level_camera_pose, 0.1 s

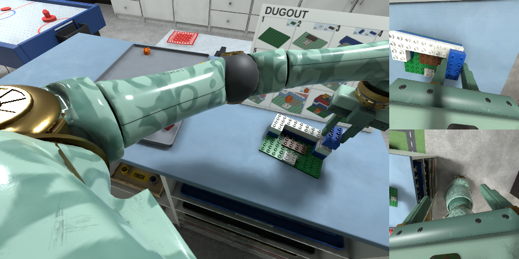R 360 148 -194, 0 100 0, 2 0 -100, 110. L 358 366 279, 0 100 0, 83 0 -55, 30. Base. Head 50 51. Camera 444, 0 78 63, 100 0 0
R590537202500600500502500400110 L589591320500600500583500445030 B500500500 E500500

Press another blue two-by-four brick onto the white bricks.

L589592320500600500583500445000
